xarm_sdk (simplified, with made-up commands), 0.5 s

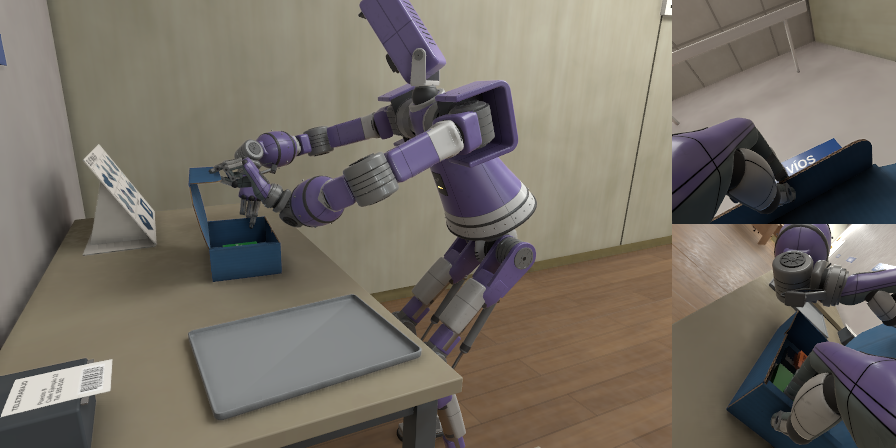R 579 -121 864, 18 8 -98, -2 100 7, 0, tips 15 38 123, 16 56 125, 7 45 63, -10 43 56. L 669 6 1036, 99 -13 -3, -3 0 -100, 0, tips 15 -42 124, 16 -53 125, 7 -45 62, -10 -44 56. Base. Camera 674 1148 1230, -26 -92 -29, -96 27 -1
right.set_servo_cartesian([579.1, -121.2, 864.0, 175.7, 10.2, -179.5])
right.set_gripper_position(0)
right.move_thumb(15.3, 38.4, 123.3)
right.move_index(16.1, 56.4, 124.9)
right.move_middle(6.5, 44.7, 63.1)
right.move_ring(-10.0, 43.5, 55.9)
left.set_servo_cartesian([669.3, 6.0, 1035.5, -91.6, -0.2, -97.6])
left.set_gripper_position(0)
left.move_thumb(14.7, -41.8, 123.9)
left.move_index(16.5, -53.3, 124.8)
left.move_middle(6.5, -45.0, 62.3)
left.move_ring(-10.1, -43.5, 55.6)
base.move(0.0, 0.0, 0.0)

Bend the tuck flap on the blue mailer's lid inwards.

right.set_servo_cartesian([578.7, -122.0, 859.3, 175.9, 9.9, -179.5])
right.set_gripper_position(4)
right.move_thumb(20.3, 65.4, 110.4)
right.move_index(22.1, 28.4, 110.0)
right.move_middle(6.5, 44.8, 63.0)
left.set_servo_cartesian([668.3, 6.9, 1055.0, -92.1, 0.0, -97.1])
left.move_thumb(18.4, -69.6, 109.7)
left.move_index(22.5, -25.4, 110.0)
left.move_middle(6.5, -45.0, 62.1)
left.move_ring(-10.1, -43.6, 55.6)
base.move(0.1, 0.0, 0.0)
